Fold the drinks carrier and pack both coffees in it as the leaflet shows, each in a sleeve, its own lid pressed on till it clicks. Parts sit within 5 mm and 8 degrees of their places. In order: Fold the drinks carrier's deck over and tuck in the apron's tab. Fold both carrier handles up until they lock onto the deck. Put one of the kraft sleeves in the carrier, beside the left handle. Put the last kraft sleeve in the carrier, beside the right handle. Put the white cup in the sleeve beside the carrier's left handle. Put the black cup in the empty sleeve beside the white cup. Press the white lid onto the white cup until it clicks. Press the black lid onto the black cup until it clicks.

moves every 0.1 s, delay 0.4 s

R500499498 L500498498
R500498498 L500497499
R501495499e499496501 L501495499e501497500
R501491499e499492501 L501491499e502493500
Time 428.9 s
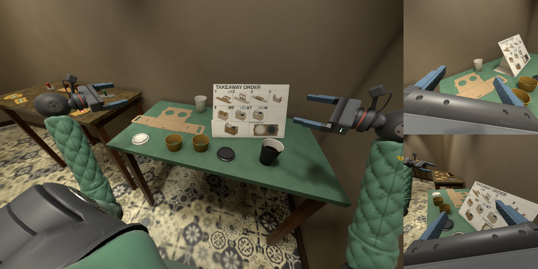C539 R591555358430513570562464569110e631657257 L412557397565509576568538437110e397667310

R500487498e499489500 L500487498e502489500
R500485498e499486500 L500484498e501486500
R500481498e499483501 L500481498e501483499
R501478498e499479502 L501477498e500480500
R501474498e500477503 L501474498e499477502
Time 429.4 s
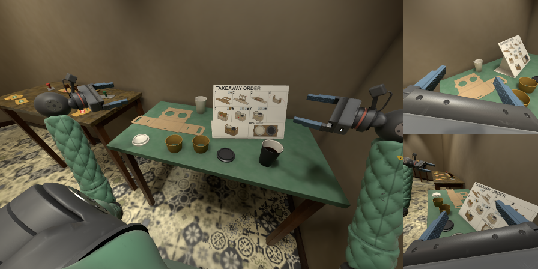C539 R591555358430513570562464569110e631657257 L412557397565509576568538437110e397667310

R500472499e501476504 L500472499e498476504
R500474499e501477503 L500473499e499477503
R501478499e499479501 L500476498e501479501
R501477498e499479501 L501476498e501479500
R500477498e499478501 L501476498e501478500
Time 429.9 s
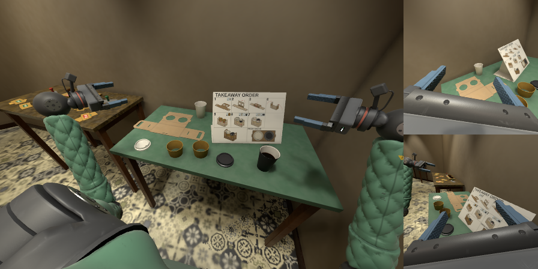C539 R591554358430513570562464569110e631657257 L412556397565509576568538437110e397667311

R500477498e499479501 L500477498e501479500
R501479498e498480500 L500479498e502480499
R501479498e499480500 L500478499e501480500
R500477498e500479502 L501476499e500479501
R500477499e499479502 L501476498e501479501
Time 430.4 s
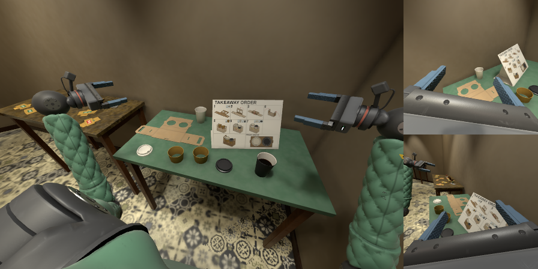C539 R591553358430513570562464569110e632657258 L412556397565509576568538437110e396667311

R500479499e498480500 L500479498e502480500
R501477498e499479501 L500477498e501479500
R501477498e499479501 L500477498e501479500
R501476498e499478502 L501475498e501478501
R500478498e499479501 L501477498e501479500
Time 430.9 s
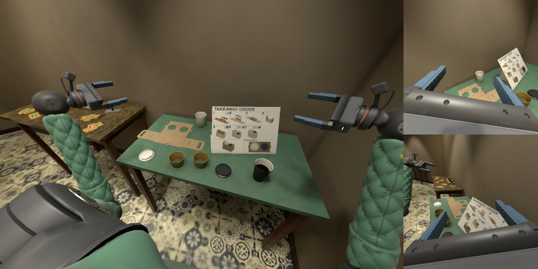C539 R591553358430513570562464569110e632657258 L412556397565509576568538437110e396667311

R500477498e500478501 L500476499e500479501
R501478498e499479501 L500477499e501479501
R501478498e498480501 L500478498e502480500
R500478498e499479501 L501478498e501480500
R500478498e499479501 L501478498e501480500
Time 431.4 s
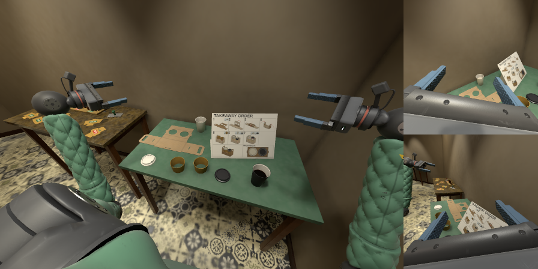C539 R591553358430513570562464569110e632657258 L412556397565509576568538437110e396667311

R501478498e499480501 L500478498e501480501
R501478499e499479502 L500477498e501479502
R501477499e499478502 L500476498e500478502
R500478498e499479502 L501477498e501479500
R500478497e498479501 L501477498e501479500
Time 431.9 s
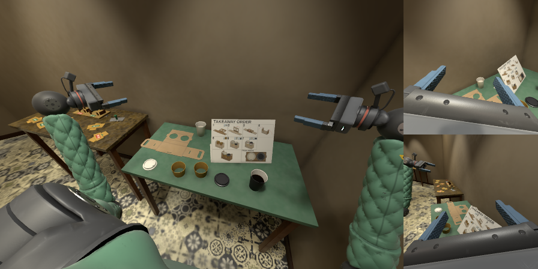C539 R591554358430513570562464569110e632657257 L412556397565509576568538437110e396667311

R501478498e499479501 L500477498e501479500
R501477498e499478502 L500477498e501479501
R501478498e499479502 L501478498e502480501
R500478498e499480502 L501478498e502480501
R500478498e499479502 L500477498e501479501
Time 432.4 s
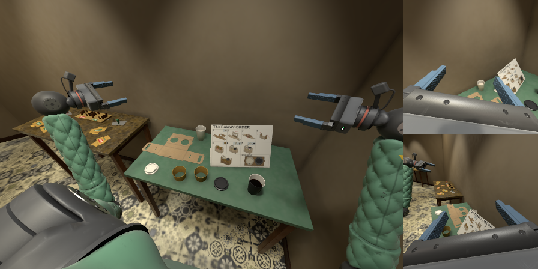C539 R591554357430513570562464569110e632657257 L412556397565509576568538437110e396667311

R501478498e499479501 L500478498e501479500
R501479498e498480500 L500479498e502480499
R501483498e496482498 L501482498e504482497
R500487498e496486499 L501486498e504486498
R500490498e498491501 L501490498e503491500
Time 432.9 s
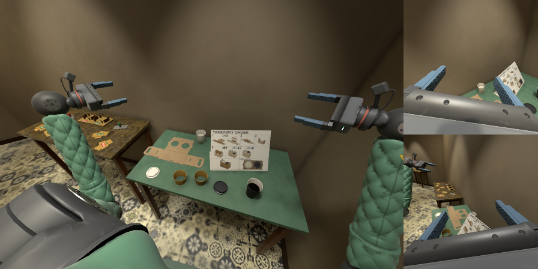C539 R591554357430513570562464569110e632657257 L412556397565509576568538437110e396667311

R501494498e499495502 L500494498e501496501
hold
hold
hold
R500497498
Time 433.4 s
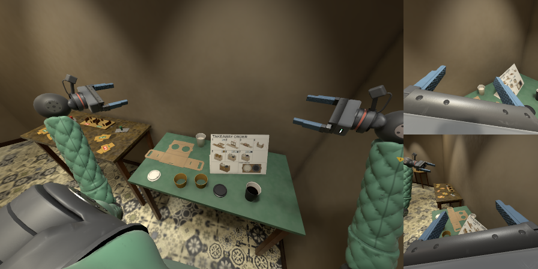C539 R591555358430513570562464569110e631657256 L412558397565509576568538437110e398667310

hold
hold
B500503500
B501508500
B501512500
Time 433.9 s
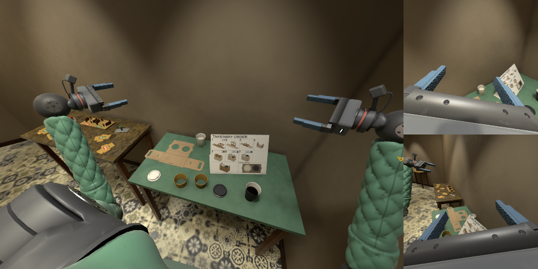C539 R591555358430513570562464569110e631657256 L412558397565509576568538437110e397667309

L498499500 B501516500
B501520500
B502524500
B503528500
B503531500
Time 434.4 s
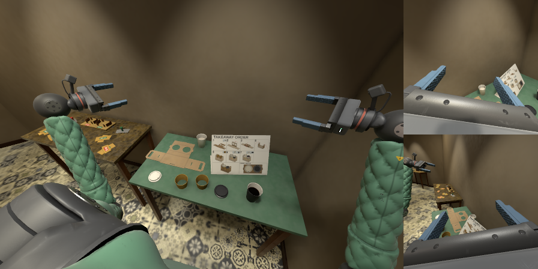C539 R590555358430513570562464569110e631657257 L411557397565509576568538437110e397667309

B503535501
B503537501
B503541500
B503543500
B503546501
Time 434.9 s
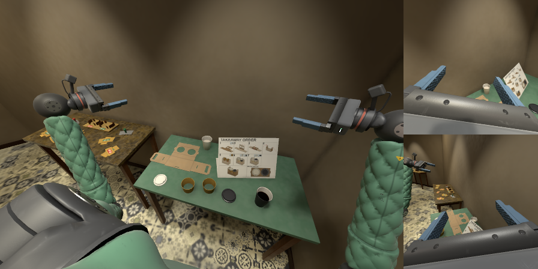C539 R590555358430513570562464569110e632657256 L411557397565509576568538437110e398667309

B504548501
B504550500
B504553500
B504555500
B504555501
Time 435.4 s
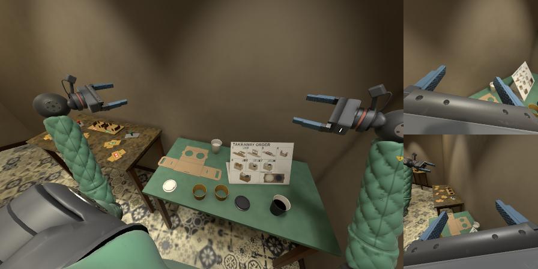C539 R590555358430513570562464569110e633657255 L411557397565509576568538437110e399667308

B504556501
B505558501
B505556500
B505557500
B504556500
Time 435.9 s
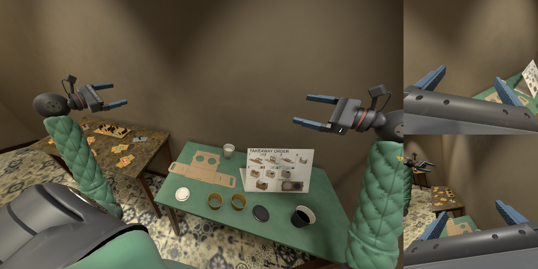C539 R590555358430513570562464569110e633657255 L411557397565509576568538437110e400667308

B504555501
B504554501
B504553500
B504552500
B504551500
